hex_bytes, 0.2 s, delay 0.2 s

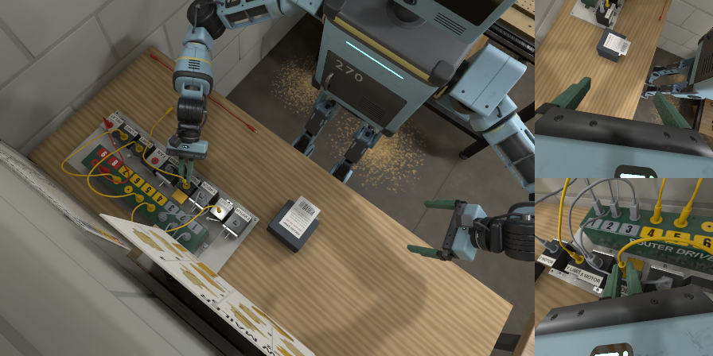R -176 1043 354, -10 62 -78, -99 -1 12, 11. L 422 802 168, -53 81 27, 47 1 88, 110. Base. Camera 1140, 7 94 33, 100 -7 0

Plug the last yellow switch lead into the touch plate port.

800800800800800800FFE800800800800800800000800800800
